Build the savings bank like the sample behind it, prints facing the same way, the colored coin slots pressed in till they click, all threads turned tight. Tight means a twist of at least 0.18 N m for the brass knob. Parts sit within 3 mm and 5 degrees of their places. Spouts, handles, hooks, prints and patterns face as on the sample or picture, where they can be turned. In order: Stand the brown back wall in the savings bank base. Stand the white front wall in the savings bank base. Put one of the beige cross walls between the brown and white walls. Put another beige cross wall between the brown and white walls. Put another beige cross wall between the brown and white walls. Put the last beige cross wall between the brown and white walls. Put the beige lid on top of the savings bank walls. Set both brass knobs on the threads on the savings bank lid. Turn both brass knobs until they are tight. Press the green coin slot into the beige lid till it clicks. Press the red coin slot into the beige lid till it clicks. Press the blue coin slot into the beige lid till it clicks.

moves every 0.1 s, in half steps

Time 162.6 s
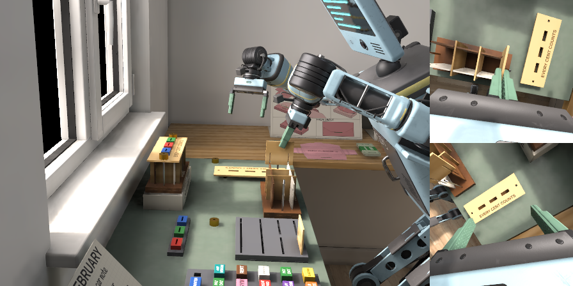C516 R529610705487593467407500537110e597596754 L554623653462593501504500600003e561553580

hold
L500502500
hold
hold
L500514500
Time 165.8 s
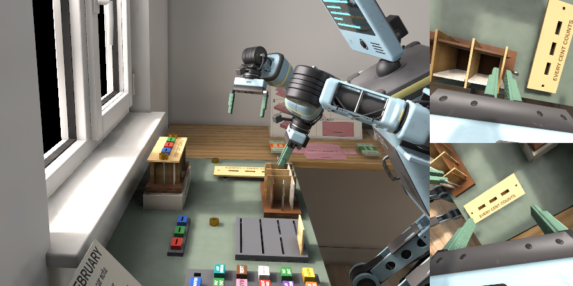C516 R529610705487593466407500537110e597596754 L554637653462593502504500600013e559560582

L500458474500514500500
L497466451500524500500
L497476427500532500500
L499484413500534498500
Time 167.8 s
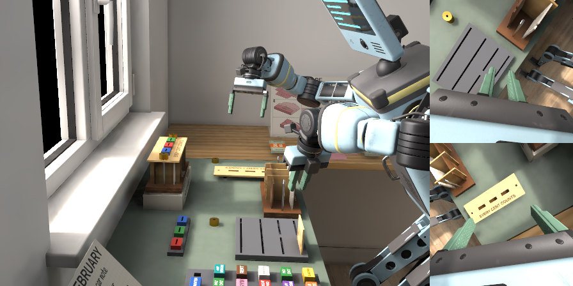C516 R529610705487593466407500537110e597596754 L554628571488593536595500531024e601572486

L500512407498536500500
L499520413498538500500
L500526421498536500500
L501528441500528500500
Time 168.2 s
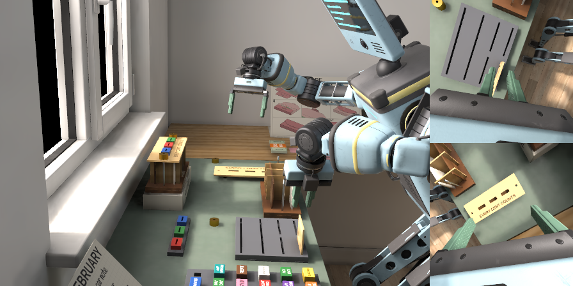C516 R529610705487593466407500537110e597596754 L554632552498593537600500505024e613579481

L501528464500520500500
L501518482
hold
hold
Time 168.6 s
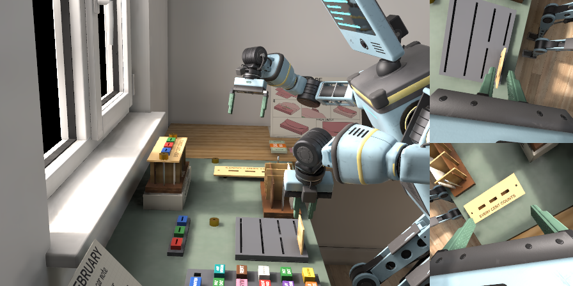C516 R529610705487593467407500537110e597596754 L554636546501593538600500496024e615580480

hold
hold
L500512502
L500524502
L500530502
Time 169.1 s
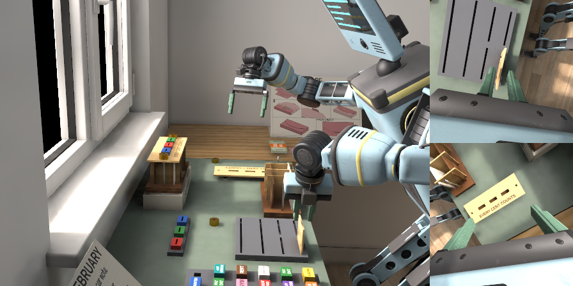C516 R529610705487593467407500537110e597596754 L554639547501593537600500496024e615580480

L500530502500502500500
L500530502
Re500502500 L500526502e494496501
L500516500
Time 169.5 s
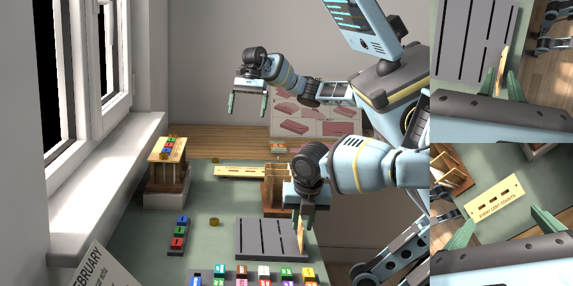C516 R529610705487593467407500537110e597596754 L554645547502593537600500495024e613581481

hold
hold
L500498500500500500476
hold
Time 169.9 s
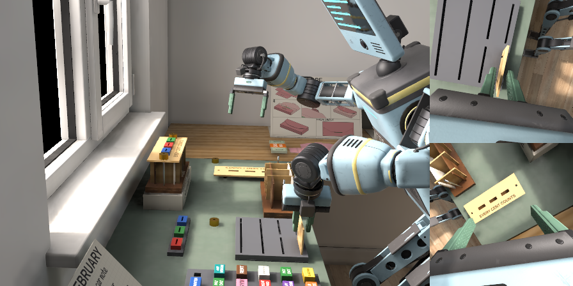C516 R529610705487593467407500537110e597596754 L554646547502593537600500495014e613580481

L500500500
hold
hold
hold
R501500494502492500500 L500476502
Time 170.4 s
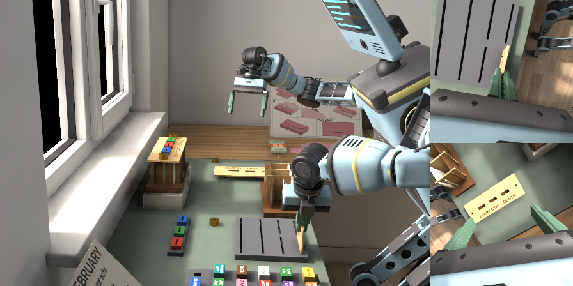C516 R529610705487593467407500537110e597596754 L554646547502593537600500495003e613580481

R504500486502484498500e491492495 L499452504500496500500
R507500477504474499500e487484494 L499444506500484500500
R510502471506468499500e483480491 L499444510500472500500
R511502469506466499500e481478489 L497444518500464500500
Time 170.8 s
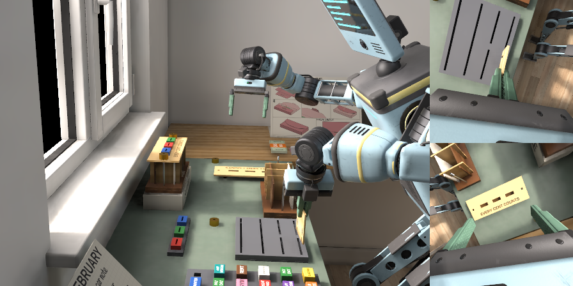C516 R531610701493594468402500519110e594594753 L554635548498593537600500507003e615579480

R508500473506466499500e483478489 L496444526500462500500
R506502477506472499500e483480489 L497448534500462500500
R505504481504478499500e487482492 L496450542500462500500
R507508483504478501500e491482495 L497456546500462500500
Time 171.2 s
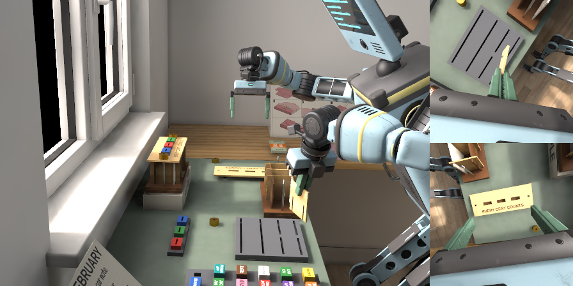C516 R532611696501596471400500498110e591589751 L553623556487593535594500535003e613576481

R506512485506472501500e493486495 L499462550502464502500
R504518484506468501500e489496490 L498470554502464502500
R504524484506466501500e488504488 L498476556502462500500e450476525
R504530486506466503500e489506490 L497482558502462500500e443474532
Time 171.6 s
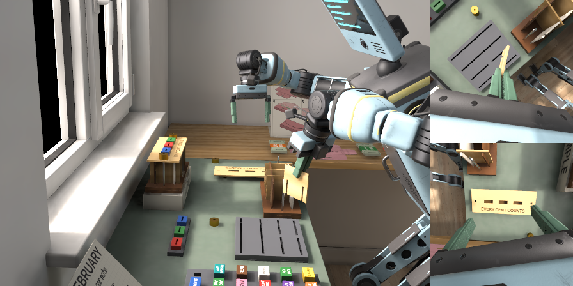C516 R533615692506597476403500475110e589588749 L553616567477593530581501559003e604570485

R503530490508464503500e491500493 L499488561500462500500e438464537
R503530492508464503500e493494493 L499488561500462500500e437456545
R503532492506466503500e493498493 L499492561502462500500e438456551
R503532494506466503500 L499498563502462500500e437456559
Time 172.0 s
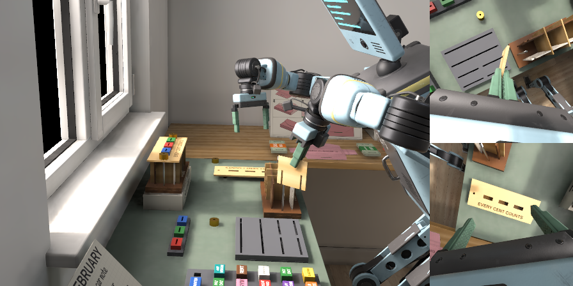C516 R534621690509598483413500450110e587588747 L552613580470593523561500579003e591561495

R501530496505464505500 L499502563502464500500
R501530496505464505500 L499502561502464500500
R501530496505464505500 L501502559500462500500
R501532496505464505500 L501504561500462500500
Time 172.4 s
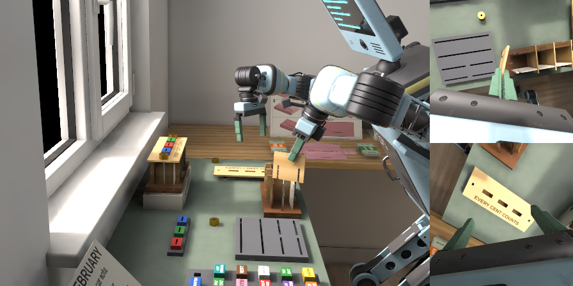C516 R535628689510599490430500428110e586590746 L552614594465593514537500593003e577553511

R500534498505466505500 L499506561502462500500e452466590
R500534498503466507500 L499510559502464500500e460468589
R500530498503466507500 L500514553500466500500e465480586
R500530500503464507500 L501522536500476500500
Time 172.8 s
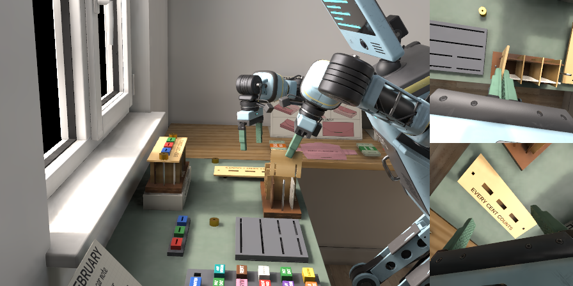C516 R535635689507600495451500413110e585593745 L552616606462593504511500599003e568547530

R498532500503464507500 L499524520502486500500
R498530500503466507500 L499516506
R498528498503466507500
R498524500503466509500
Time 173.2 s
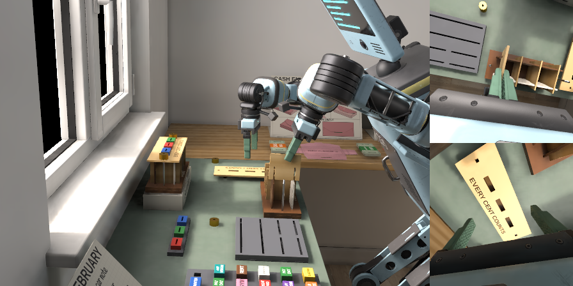C516 R534642689503600499477500403110e586595745 L552619609462593502504499600003e566548535

R500522500501468506500
R500528500501478504500
R498534500502490502500
R498524500
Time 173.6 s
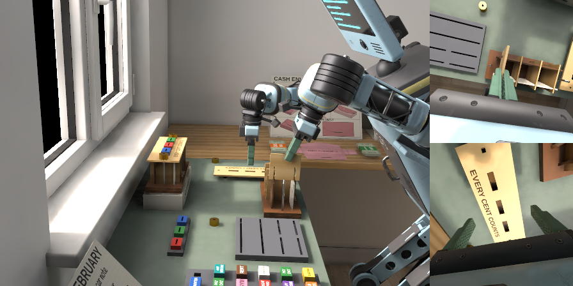C516 R534647689500600500493500400110e587598746 L552619609462593502505499600003e566548534

R500510500
R500500500500500500500
hold
hold
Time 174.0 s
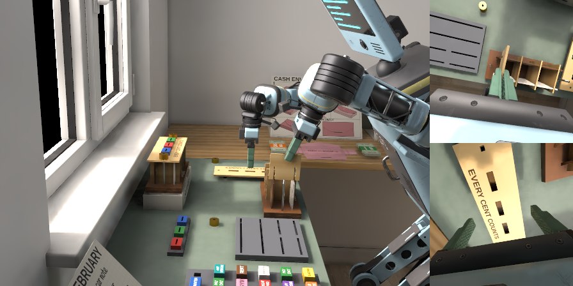C516 R534649689500600500494500400110e587598745 L552619609462593502505499600003e566548534

R500500500 L498502498498498500500
L499506496
L499510496
L500512498
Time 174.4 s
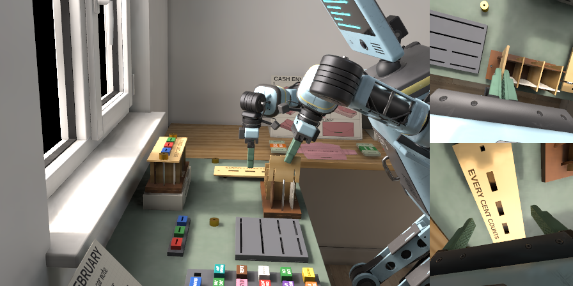C516 R534649689500600500494500400110e587598745 L552620608462593501504500600003e565549535

L500514500
L500512502
L500508500
hold
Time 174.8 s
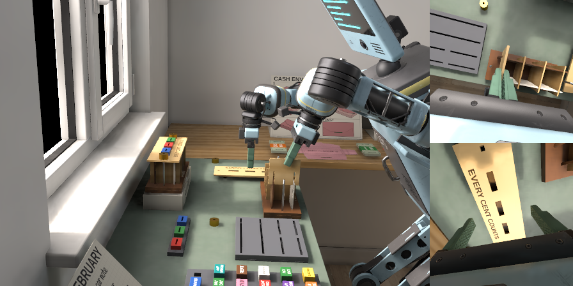C516 R534649689500600500494500400110e587598745 L552623609462593501504500600003e564550535

hold
hold
L500514500
L500528500
L500532500
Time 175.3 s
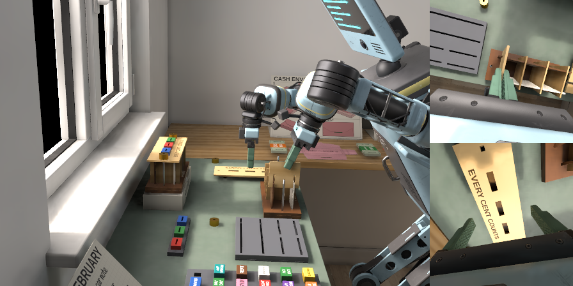C516 R534649689500600500494500400110e587598745 L552626608462593501504501600003e564552535

L502528502
L502524502e493508505
L500516500e497502506
L500512500
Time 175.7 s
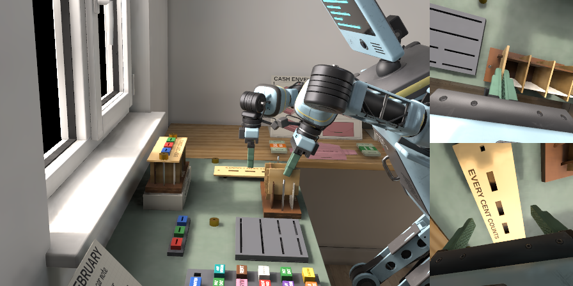C516 R534649689500600500494500400110e587598745 L552631609462593501504500600003e562554537

L500512500
L500508500
hold
hold
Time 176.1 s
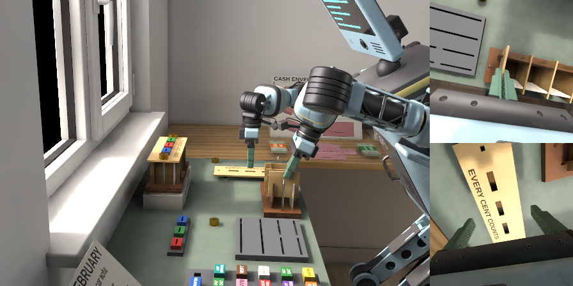C516 R534649689500600500494500400110e587598745 L552633608462593501504501600003e562555537

L500514500502500498500
R500502500 L500528500
R500516500 L500534500
R500530502500498500500 L502530500
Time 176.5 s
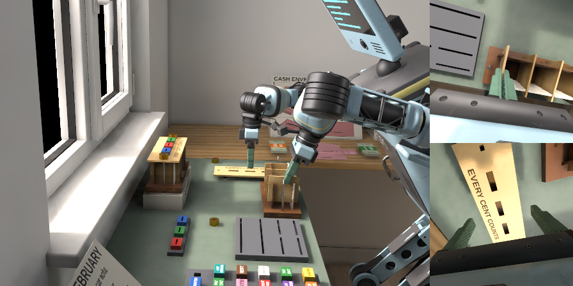C516 R534650689500600501494501400110e587599745 L552638608462593502504500600003e560558537

R499538504 L502524500
R501540504498496500500 L502516500
R502538502 L502508500
R502532502500498500500
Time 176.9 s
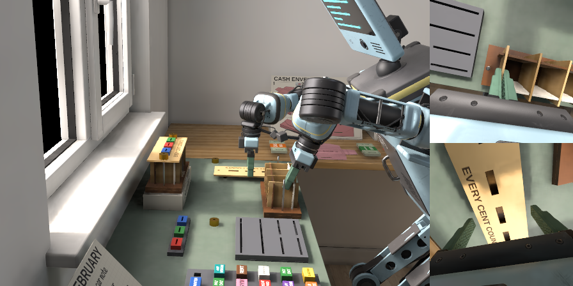C516 R534659689500600500496500400110e588602746 L552641608462593502504500600003e559561538

R500518502 L502502500
hold
hold
R500500500500500500460 L502502500500500500510
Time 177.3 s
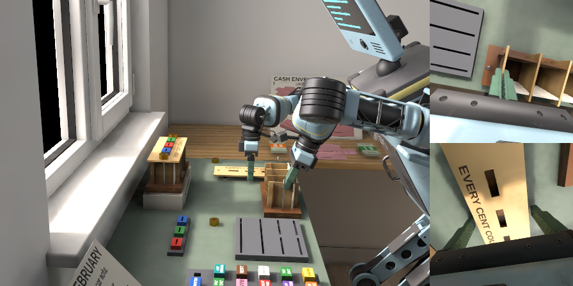C516 R534661689500600500496500400110e588603745 L552641608462593502504500600003e559561538

R500500500500500500460
R500500500500500500460 L500502500
R500500500500500500490
R500500500500500500490
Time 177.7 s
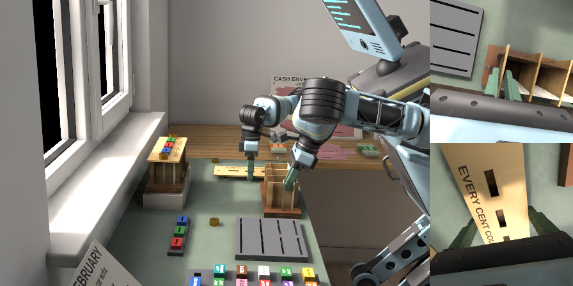C516 R534661689500600500496500400095e588603745 L552642608462593502504500600013e559561538

R500500500500500500490
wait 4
R500476498e497482504 L500478500e506480499
R500448498500502500500 L500454498e514464490
R503424496500510500500 L501428492498504500500e523452479
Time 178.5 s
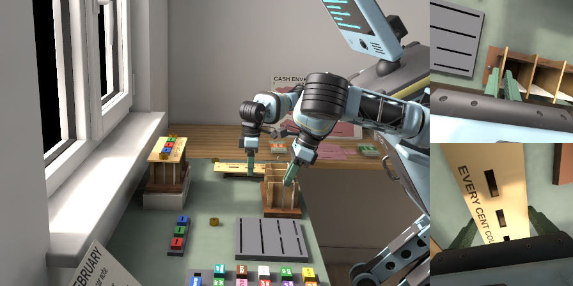C516 R534656689500600500496500400095e588600746 L552637608462593502504500600013e561557537

R507418493500518500500 L498414484498508500500e532452460
R510422485500528500500 L495414463500514500500e544462434
R513432478500534500500 L495426441500516500500e554476411
R521442467500536500500 L495446424500516500500e559498400
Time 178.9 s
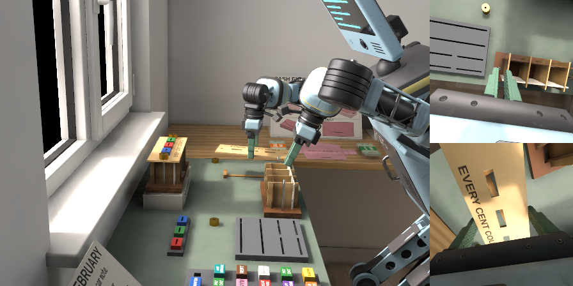C516 R536639687500600500476500403095e586594746 L551619601462593505513500599013e570549524

R526450461500538500500 L495466422500516500531e553532401
R531460456500538498500 L496482433498512500500e542542419
R532466450500538498500e480478483 L494494443498508500500e539532439
R536478447498538500500e481472481 L493498436498510500500e552530435
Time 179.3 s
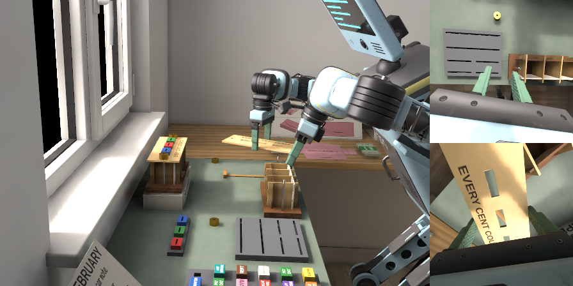C516 R543630677500600500450500413095e582590742 L550614586463593508522500597044e580556506

R538484445498538500500e481478479 L494498420500514500500e572538424
R539490441500538500500 L495500408500516500500e587546418
R537494443500538500500 L494500406498516500500e587548430
R537498445500538500500 L493500422498514500500e574540448
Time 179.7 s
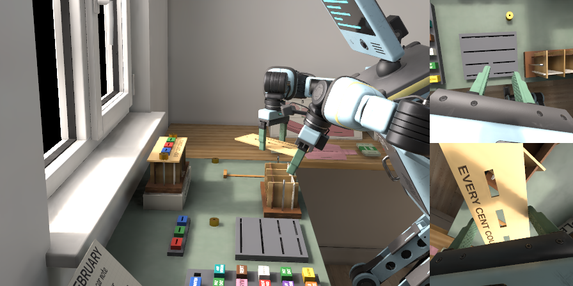C516 R551628665499600500427500431095e578587737 L549614567464593512533500594044e598565489

R538500447500538498500 L496500447500510500500
R539500443500536498500 L498500473
R539500441498536500500e476486460
R539500441498538500500e477472462 L500500500498500500500
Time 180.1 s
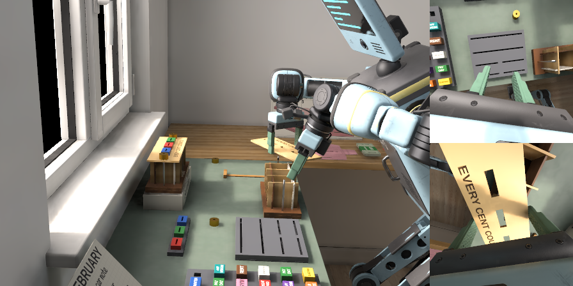C516 R558628654500600500413500451095e572585728 L549614560465593514538500593044e605569485

R539500443500538500500e476480458
R539500443500538500500e475490450
R539500443500538500500
R538500445500538500500
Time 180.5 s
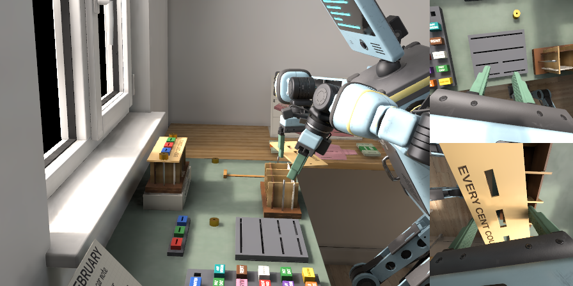C516 R568628640500600500402500481095e567582718 L549614560465593514538501593044e605569485

R536500447500536500500
R529500456498528500500
R521500469498520500500
R511500483
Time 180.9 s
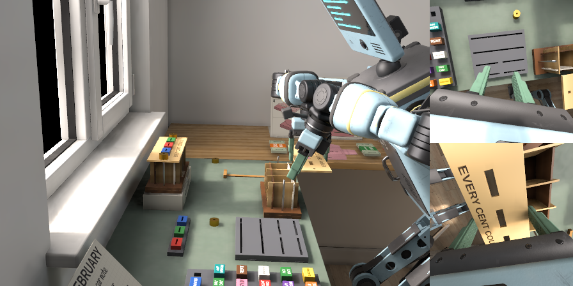C516 R575628631500600500400500503095e563581708 L549614560465593514538500593044e604569485

hold
R500500500500500500500
hold
R496500499
R478500501
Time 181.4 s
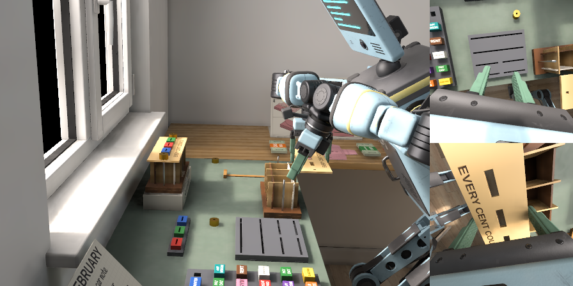C516 R575628630500600500400500504095e563582707 L549614560465593514538500593044e604569485

R455502503
R435506504
R422508505
R429508504502502502500
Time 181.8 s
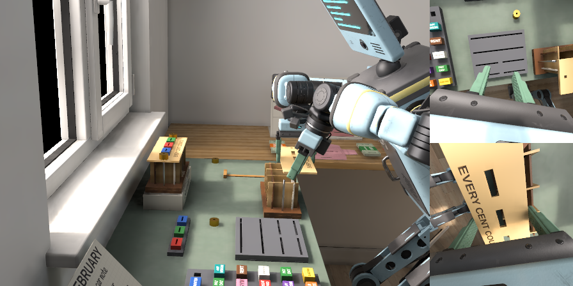C516 R562629631500600500400500504095e564583708 L549614560465593514538500593044e605569485

R443512504
R465520501
R484524500
R496522499
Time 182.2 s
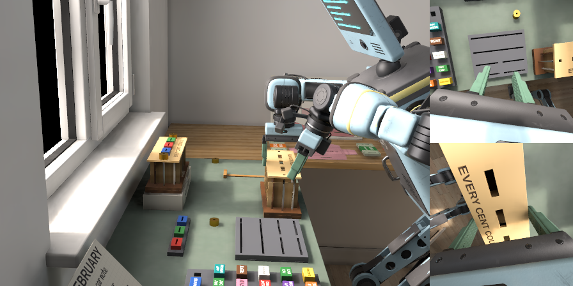C516 R553633631499600501400499504095e563585708 L549614560465593514538500593044e605569485

R500516500
R500516500
R500514502
R500510500
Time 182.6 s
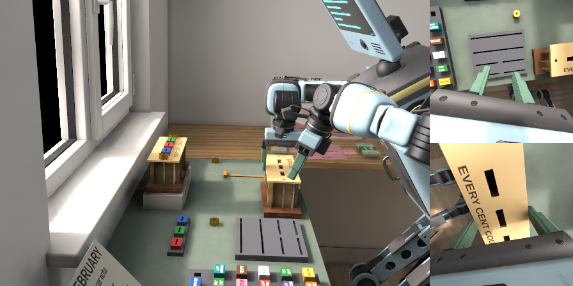C516 R553637631499600500400499504095e564587708 L549614560465593514538500593044e605569485

hold
hold
hold
R498502502499500496500
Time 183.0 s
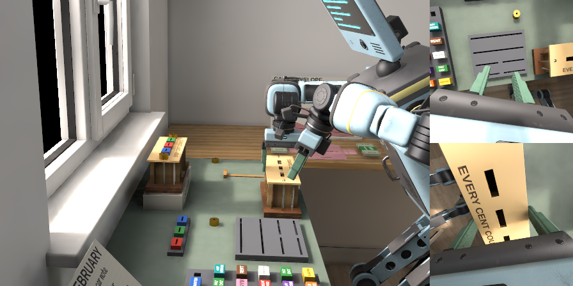C516 R553637631499600501400499504095e564587708 L549614560465593514538500593044e604569485

R497506504499500492500
R497508504499502492500
R497508504
R498508502502502498500
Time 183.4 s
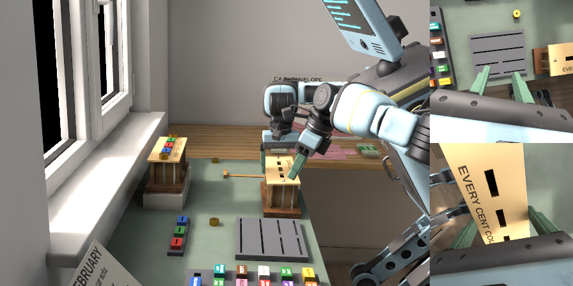C516 R553638631504600500400504504095e564588708 L549614560465593514538500593044e605569485

hold
R498506498
R498508498
R498508498500502502500
R500510498501502506500
R500512500501502508500
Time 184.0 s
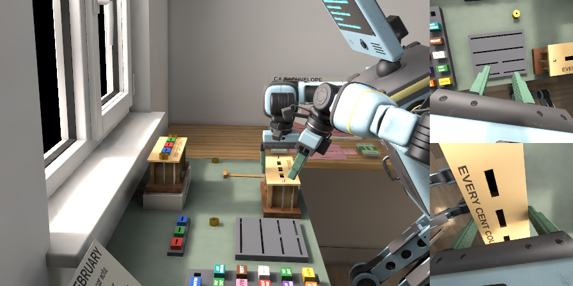C516 R553638631502600500400502504095e564588708 L549614560465593514538500593044e604569485

R502512502501500506500
hold
hold
R499502504501500496500
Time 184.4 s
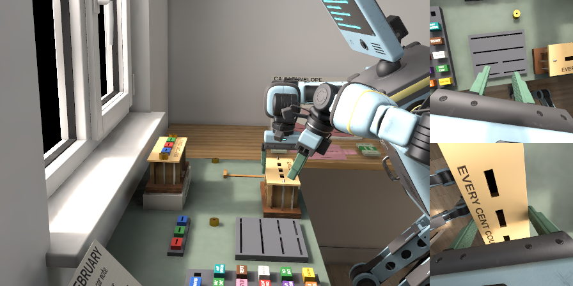C516 R553639631500600500400500505095e564588708 L549614560465593514538500593044e605569485

R497496506501500492500
R497496504499500492500
R497500504
R498504502
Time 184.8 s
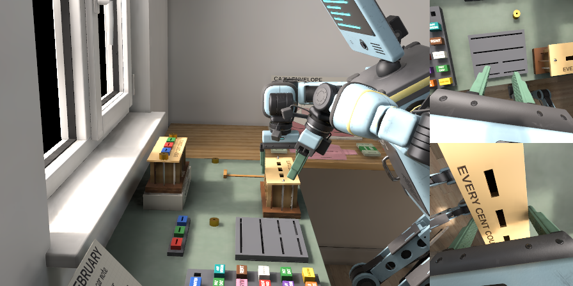C516 R553638631504600500400504504095e564588708 L549614560465593514538500593044e605569485

R498504500
R499504496
R499504494
R499504496500500502500e500496500
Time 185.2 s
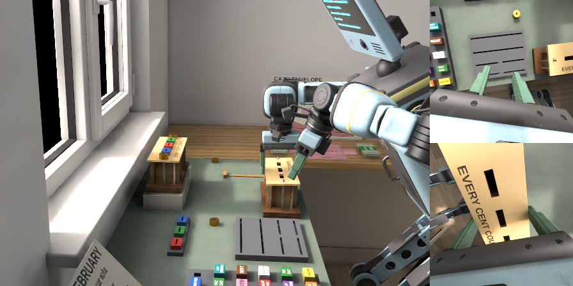C516 R553639631504600501400504504095e563588707 L549614560465593514538500593044e604569485

R500504498499500504500e501492506
R502506500497500506500
R502508500497500506500
hold
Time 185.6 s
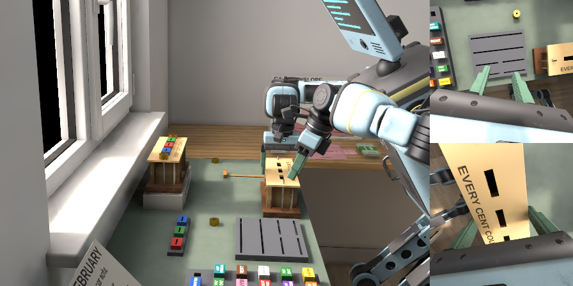C516 R553639631500600501400500504095e564587708 L549614560465593514538500593044e604569485

hold
R502506500500500502515
hold
hold
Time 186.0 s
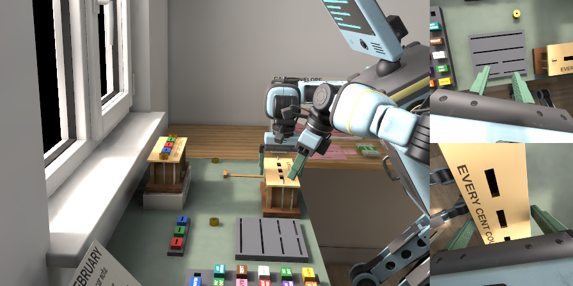C516 R553640631499600501400499504110e564587708 L549614560465593514538500593044e605569485

R500498500498500500500
L496500501
R500500500 L480500511
R500498500 L460500522500498500500
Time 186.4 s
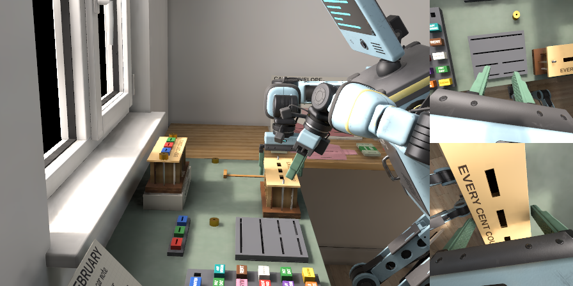C516 R553640631499600500400499504110e564588708 L548614560465593514538500593044e603568486

R497480504500502500500 L438500535502494502500
R497460508500504500500 L423500545502492502500
R491458519498510500500 L420500549502492502500e430474552
R485468532494520501500 L427500544501494504504e440478552
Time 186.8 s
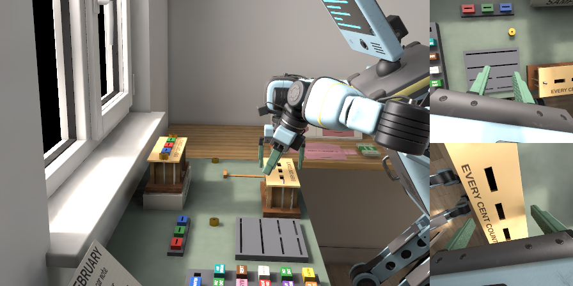C516 R552634633499600500400499508110e564584710 L532614569464592513533500594044e589564495

R477476549492528501500 L442502534501496504500e455486542
R471482562492532501500 L453506527
R466486568491534503500 L447518531502496502500
R465492570491536503460 L434532537502494502500
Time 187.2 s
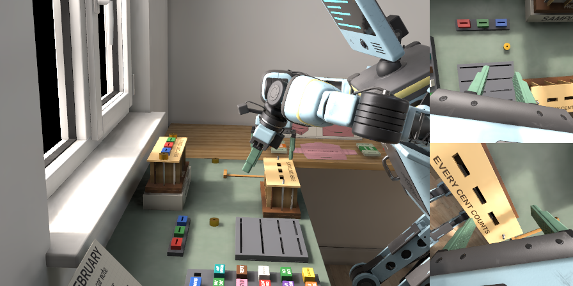C516 R546629645497600494405499531110e569584723 L520616576462592512530500595048e579562504

R463494573491534503460 L432550538502492502500
R462496577491534505460 L438566535501492504500
R465498574493532505462 L449580529501492504500e459526546
R466498568495532505500 L460590524501492504500
